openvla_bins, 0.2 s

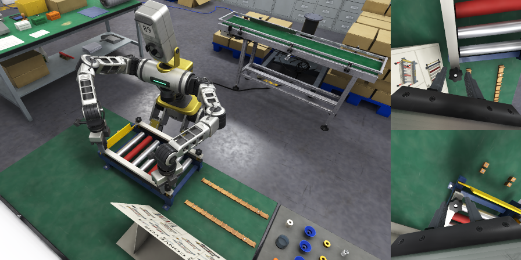R -420 75 1103, -5 70 71, -7 -71 70, 42. L -110 230 971, -5 70 71, 80 -40 45, 42. Base. Camera 997, 5 -70 -71

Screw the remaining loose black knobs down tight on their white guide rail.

128 128 128 133 64 63 98 128 128 128 132 64 63 98 128 128 128
